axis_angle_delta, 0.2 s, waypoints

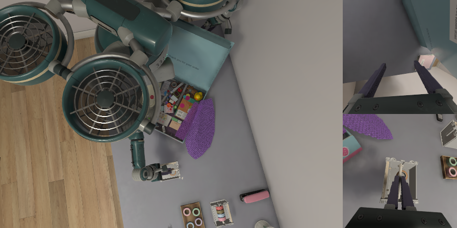R 411 -371 49, 48 27 -84, 67 -73 15, 6. L 168 314 204, -37 -31 -88, -37 -82 44, 80. Camera 356 -269 1111, -10 15 -98, 84 54 0

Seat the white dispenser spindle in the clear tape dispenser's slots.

right position: -0.1 0.0 -0.5; gripper: 0.4
